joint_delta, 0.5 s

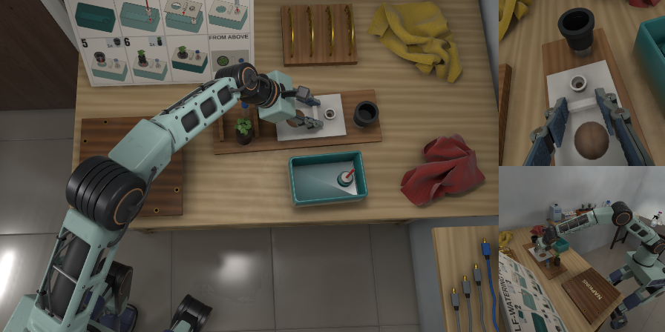R joints 0 57 -13 66 -35 39 -100, 748 -231 51, 32 -56 -76, -87 -50 0, 43. Torso joints 254. Base. Camera 318 -257 1105, 22 10 -97, 42 -91 0

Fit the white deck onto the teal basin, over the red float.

R499483500513500503497492 B500500500
